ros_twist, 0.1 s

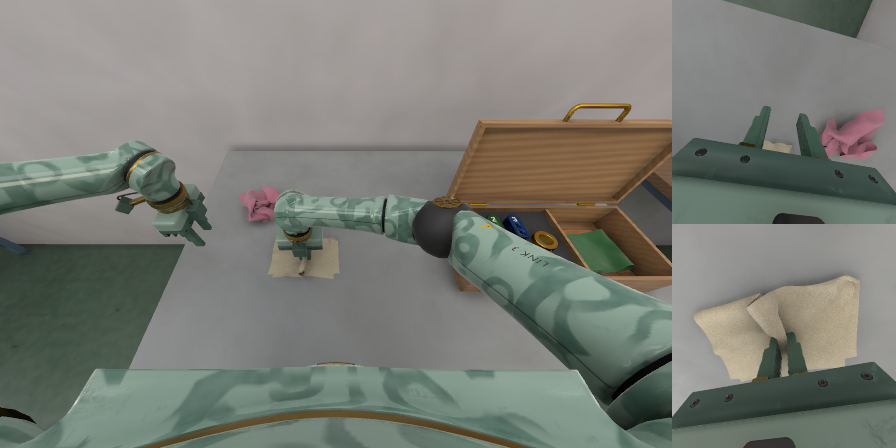R 425 90 14, 1 0 -100, 2 -100 0, 10. L 427 334 122, 0 0 -100, 100 -1 0, 38. Base. Head 0 54. Camera 122 0 591, 58 0 -81, 0 -100 0

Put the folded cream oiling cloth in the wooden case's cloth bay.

right_twist: {linear: {x: -0.001, y: -0.003, z: 0.000}, angular: {x: 0.00, y: -0.01, z: -0.04}}
right_gripper: {position: 0.005}
left_twist: {linear: {x: 0.000, y: 0.000, z: 0.000}, angular: {x: 0.00, y: 0.00, z: 0.00}}
left_gripper: {position: 0.038}
cmd_vel: {linear: {x: 0.000, y: 0.000}, angular: {z: 0.00}}
head: {pan: 0.00, tilt: 0.00}
